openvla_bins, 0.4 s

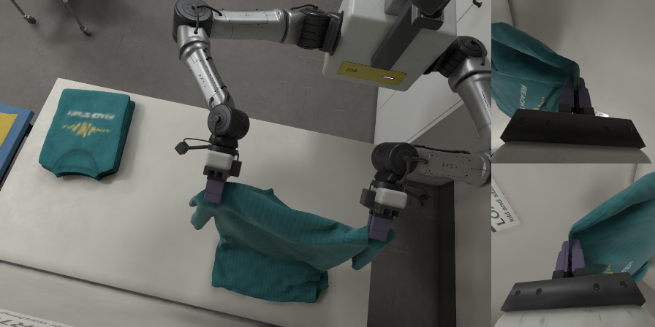R -74 76 704, -21 98 4, 5 -3 100, 3. L 295 158 689, -21 98 4, -5 3 -100, 4. Base. Camera 1138, 3 -34 -94

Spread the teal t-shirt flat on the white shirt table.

136 103 180 144 130 127 0 136 103 180 146 131 128 0 128 128 128
